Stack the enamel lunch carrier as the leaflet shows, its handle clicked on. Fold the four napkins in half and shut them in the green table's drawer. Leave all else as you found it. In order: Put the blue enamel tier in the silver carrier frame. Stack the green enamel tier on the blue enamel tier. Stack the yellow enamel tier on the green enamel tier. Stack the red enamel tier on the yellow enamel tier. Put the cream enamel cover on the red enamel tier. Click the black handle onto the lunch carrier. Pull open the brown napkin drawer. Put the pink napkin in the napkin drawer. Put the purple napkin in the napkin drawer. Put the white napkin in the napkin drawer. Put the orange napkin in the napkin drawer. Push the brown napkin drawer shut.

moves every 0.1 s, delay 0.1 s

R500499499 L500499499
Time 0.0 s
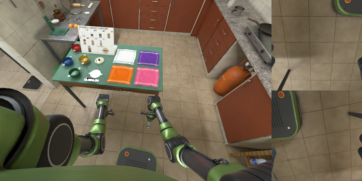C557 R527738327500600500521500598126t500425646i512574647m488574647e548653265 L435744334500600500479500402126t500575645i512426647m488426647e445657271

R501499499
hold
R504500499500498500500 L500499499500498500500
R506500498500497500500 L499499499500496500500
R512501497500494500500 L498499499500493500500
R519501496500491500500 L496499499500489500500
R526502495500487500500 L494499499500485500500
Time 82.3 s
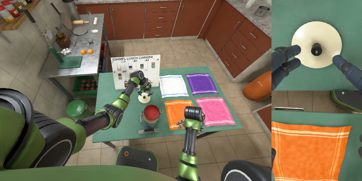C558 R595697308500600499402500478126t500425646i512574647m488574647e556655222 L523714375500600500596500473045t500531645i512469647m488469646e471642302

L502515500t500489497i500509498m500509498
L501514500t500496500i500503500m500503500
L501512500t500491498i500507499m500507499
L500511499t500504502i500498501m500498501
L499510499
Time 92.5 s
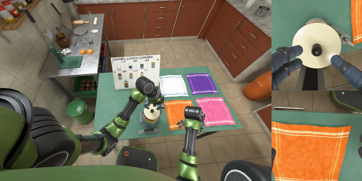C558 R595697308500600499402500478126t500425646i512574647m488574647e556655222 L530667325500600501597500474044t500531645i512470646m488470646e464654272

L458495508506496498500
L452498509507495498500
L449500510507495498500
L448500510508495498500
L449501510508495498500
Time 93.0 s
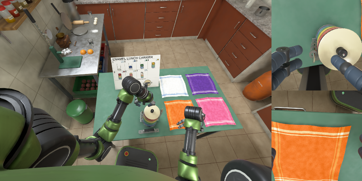C558 R595697308500600499402500478126t500425646i512574647m488574647e556655222 L513665330503599510598499480044t500531645i512470646m488470646e455656264

L449501510508494499500
L450502511508495499500
L451502511509496499500
L454506512511499500500
L459510512512502501500
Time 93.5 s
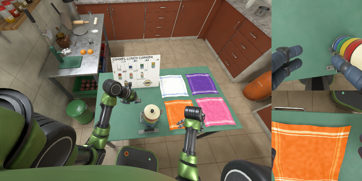C558 R596697308500600499402500478126t500425646i512574647m488574647e556655222 L492666335505597522599498487044t500531645i512470646m488470646e450656253

L464514514514507502500
L469518515515510504500
L471521516516512505500
L473523516517513505500
L473523516517514505500
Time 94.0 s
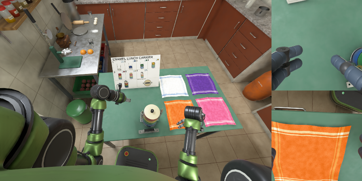C558 R596697308500600499402500478126t500425646i512574647m488574647e556655223 L478672342506591541597505476044t500531645i512470646m488470646e451655244

L473523515518514505500
L473522516518514505500
L474523515517514505500
L475522515516514506500
L477521514515515507500
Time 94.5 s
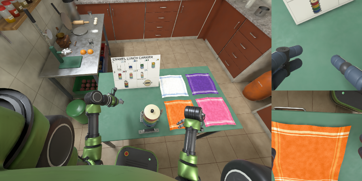C558 R596697308500600499402500478126t500425646i512574647m488574647e556655223 L467682350511579561590519460044t500531645i512470646m488470646e454654239

L482518513513515510500
L487515511511515512500t500501500i500499500m500499500
L493512508509514514500
L496511506508514515500
L498510505507514516500
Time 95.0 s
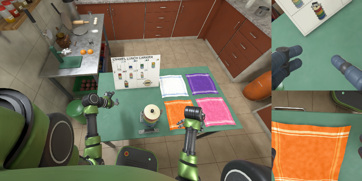C558 R596697308500600499402500478126t500425646i512574647m488574647e556655222 L461689355514569571575539447045t500532645i512469646m488469646e454654241

L499509504507514516500
L499509504506514516500
L499509504506514516500t500501500i500499500m500499500
L498510505506514516500
L498510505506515516500
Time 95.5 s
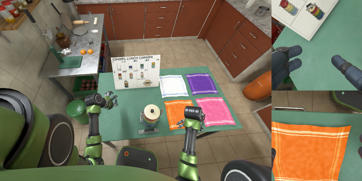C558 R596697308500600499402500478126t500425646i512574647m488574647e556655222 L460693357513566574552560439046t500532645i512469646m488469646e453654241

L498510505506515516500
L498509505506515516500t500501500i500499500m500499500
L498509505507514517500
L499509505507514517500
L499510504507514516500
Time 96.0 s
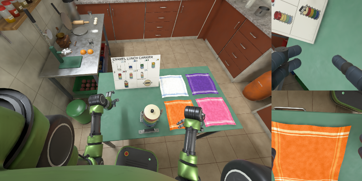C558 R596697308500600499402500478126t500425646i512574647m488574647e556655222 L459697360514562577522574437048t500533645i512468646m488468646e452654242

L499510504506514516500t500501500m500499500
L498509504506513515500
L498507504505511513500
L498505503504509510500
L499503501503506507500
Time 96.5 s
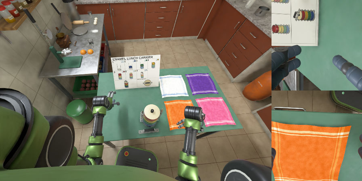C558 R596697308500600499402500478126t500425646i512574647m488574647e556655222 L459701362517558580494581442049t500534645i512468646m488467646e452654242

hold
L500501499
hold
hold
hold
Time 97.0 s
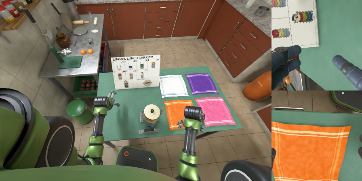C558 R596697308500600499402500478126t500425646i512574647m488574647e556655222 L459702363517557580488582444049t500534645i512468646m488467646e451654242

R496500497501500500500
R491500495503501500500t500501500
R481500490506501501500t500505502i500496501m500496501
R472500486508502501500t500502500i500498500m500498500
R463501481511503502500t500510503i500492502m500492502
R457502479512503502500t500501499i500499499m500499499
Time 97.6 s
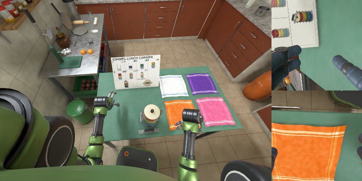C558 R589697305499600506402500479125t500428646i512571647m488571647e555653213 L459702363517557580488582444049t500534645i512468646m488467646e451654241

R454502477513504502500t500509502i500493502m500493502
R452502477514503502500t500498498i500501499m500501499
R453502478514504502500t500507501i500494501m500494501
R453503479513503502500t500497498i500501498m500501498
R453505483512503503500t500508501i500495501m500495501
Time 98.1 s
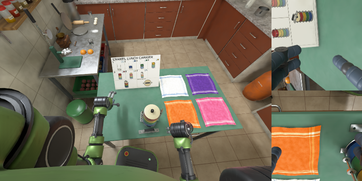C558 R570698297498597525401502485113t500435647i512565648m488565648e567646194 L459702363517557580488582444049t500534645i512468646m488467646e452654242

R452507487511503503500t500497499i500501499m500501499
R451509492510503503500t500505501i500496501m500496501
R451511496508502502500t500497499i500501499m500501499
R450513499507502502500t500507501i500496501m500496501
R451514500506501502500t500498499i500500499m500500499
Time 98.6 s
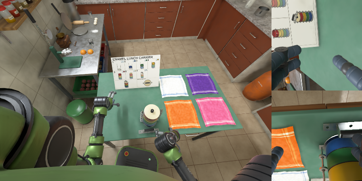C558 R550701294497592539401501489109t500437647i512563648m488563648e585646202 L459702363517557580488582444049t500534645i512468646m488467646e451654242

R453515501506501502500t500509501i500493501m500493501
R458515502505501502500t500497498i500501499m500501499
R467516503504501501500t500509501i500494501m500494501
R476516504502501501500t500494499i500504499m500504499
R486513504t500495499i500503499m500503499
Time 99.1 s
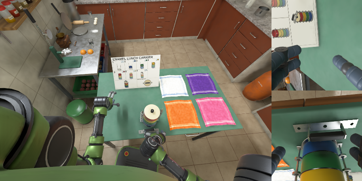C558 R532708295496588546400501491099t500442647i512559648m488559648e585650216 L459702363517557580488582444049t500534645i512468646m488467646e452654242

R492509503
hold
hold
hold
R500501500
R500503501
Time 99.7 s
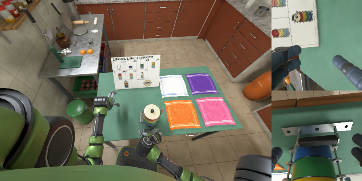C558 R530711296496588547400500491110t500436646i512563647m488563647e583651217 L459702363517557580488582444049t500534645i512468646m488467646e452654242

R499507503t500506501i500495501m500495501
R499511505t500503500i500497500m500497500
R498514506t500508501i500494501m500494501
R498516507t500520501i500485501m500485501
R498515507t500504500i500497500m500497500
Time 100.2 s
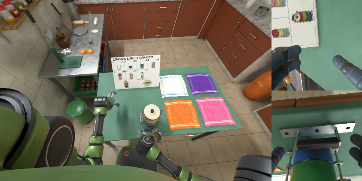C558 R529715298496588547400500491099t500442646i512558647m488558647e581652218 L459702363517557580488582444049t500534645i512468646m488467646e452654242

R498514507t500510500i500491500m500491500
R499511505t500489498i500507499m500507499
R499510504i500506499m500506499
R499506503
R500504502t500496499
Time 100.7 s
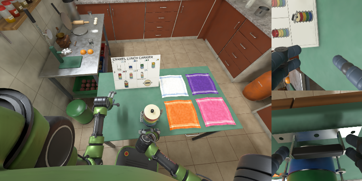C558 R529720300496588547400500491096t500442646i512556647m488556647e578653219 L459702363517557580488582444049t500534645i512468646m488467646e452654242

Rt500499500
hold
R500500499
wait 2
Rt500509500i500492500m500492500
Rt500512500i500489500m500489500
Rt500512500i500489500m500489500
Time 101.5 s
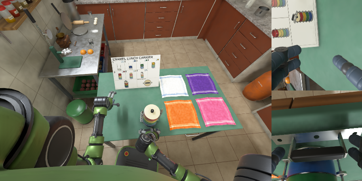C558 R529721301496588547400500491093t500444646i512554647m488554647e578653219 L459702363517557580488582444049t500534645i512468646m488467646e452654242

Rt500512500i500489500m500489500
Rt500501500i500499500m500499500
Rt500509500i500494500m500494500
Rt500518499i500487500m500488500
Rt500524497i500482499m500482499
hold
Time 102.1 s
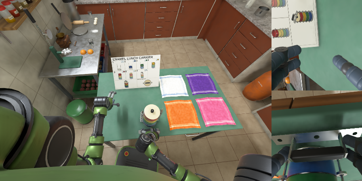C558 R529721301496588547400500491077t500453645i512548647m488547647e578653219 L459702363517557580488582444049t500534645i512468646m488467646e452654242

Rt500524497i500479498m500480498
Rt500523497
hold
hold
R500498499 L500497499
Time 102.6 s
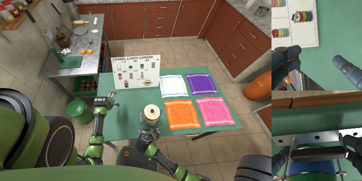C558 R529721301496588547400500491076t500454645i512548647m488546646e578653219 L459702363517557580488582444049t500534645i512468646m488467646e452654242

R500491499e500491500 L500490499e500491500
R500482499e500482500 L500481499e500482500
R500472500m500484499e500474500 L500472499e500474500
R500468499e501472499 L500468499e500472501
R500467499e501472499 L500468499e500473501
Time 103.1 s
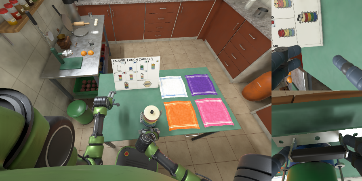C558 R530719298496588547400500491075t500454645i512548647m488544646e579651217 L460700360517557580489582444049t500534645i512468646m488467646e453653238

R500472499e501473500 L500472499e500473501
R500481499e499476501 L500481500e500476501
hold
hold
hold
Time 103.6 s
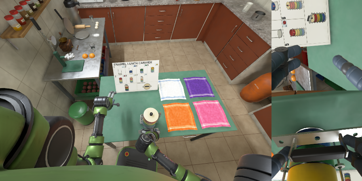C558 R527721300496588547400500491075t500454645i512548647m488544646e577653219 L457702361516557580489582444049t500534645i512468646m488467646e450655240

L500499499
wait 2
R500496499
R500491500
R500480500
R500469500
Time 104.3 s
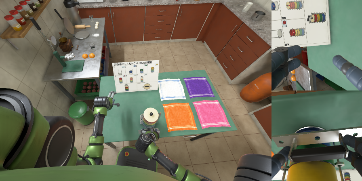C558 R527719300495588547400500491075t500454645i512548647m488544646e577653218 L457703361516557580489582444049t500534645i512468646m488467646e450655240

R500459499
R500453499
R500450499
R500450499
R500452501
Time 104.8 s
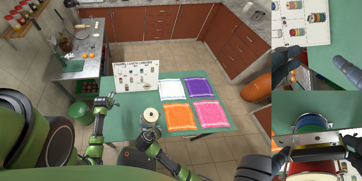C558 R527700300495588546400500491075t500454645i512548647m488544646e578653217 L457703361516557580489582444049t500534645i512468646m488467646e450655240

R501454503
R502458508
R502463512
R503469519
R503475524
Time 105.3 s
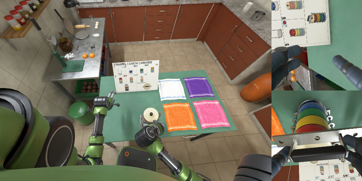C558 R528684304495588546400500490075t500454645i512548647m488544646e574654219 L457703361516557580489582444049t500534645i512468646m488467646e450655240

R503480528
R503484529
R503489529
R503494527
R503498525
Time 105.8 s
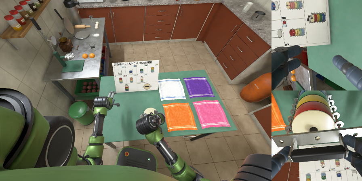C558 R529678316496589546400500491075t500454645i512548647m488544646e566656225 L457703361516557580489582444049t500534645i512468646m488467646e450655240

R503501521
R502503515
R501504509
R500504504
hold
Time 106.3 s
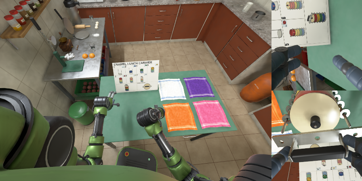C558 R530679322496588546400500491075t500454645i512548647m488544646e562656228 L457703361516557580489582444049t500534645i512468646m488467646e450655240

R500501499
hold
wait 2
R501499499499500500500
R501500499497501500500
R501500500495501500500
